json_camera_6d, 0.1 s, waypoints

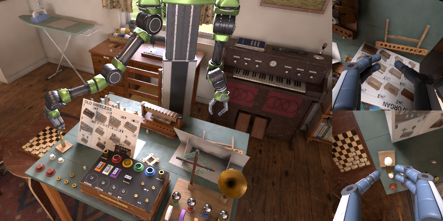R -654 95 1343, 0 79 62, 84 34 -43, 32, tips 0 -25 146, 12 24 147, -12 24 147. L 308 13 1375, -20 86 47, 97 25 -5, 29, tips 0 24 145, 12 -23 147, -12 -23 147. Base. Camera 1133, 3 -77 -64
{"right": {"position": [-0.654, 0.095, 1.343], "rotation": [0.549, -0.518, 0.656, 0.836, 0.338, -0.433], "gripper": 0.032, "thumb": [0.000, -0.025, 0.146], "index": [0.012, 0.024, 0.147], "middle": [-0.012, 0.024, 0.147]}, "left": {"position": [0.308, 0.013, 1.375], "rotation": [0.163, -0.442, 0.882, 0.966, 0.252, -0.052], "gripper": 0.029, "thumb": [0.000, 0.024, 0.145], "index": [0.012, -0.023, 0.147], "middle": [-0.012, -0.023, 0.147]}, "base": [0.000, 0.000, 0.000]}

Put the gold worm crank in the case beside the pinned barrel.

{"right": {"position": [-0.650, 0.114, 1.359], "rotation": [0.554, -0.486, 0.675, 0.832, 0.341, -0.438], "gripper": 0.032, "thumb": [0.000, -0.025, 0.146], "index": [0.012, 0.024, 0.147], "middle": [-0.012, 0.024, 0.147]}, "left": {"position": [0.308, 0.013, 1.375], "rotation": [0.170, -0.441, 0.881, 0.965, 0.256, -0.058], "gripper": 0.028, "thumb": [0.000, 0.023, 0.145], "index": [0.012, -0.023, 0.147], "middle": [-0.012, -0.023, 0.147]}, "base": [0.000, 0.000, 0.000]}
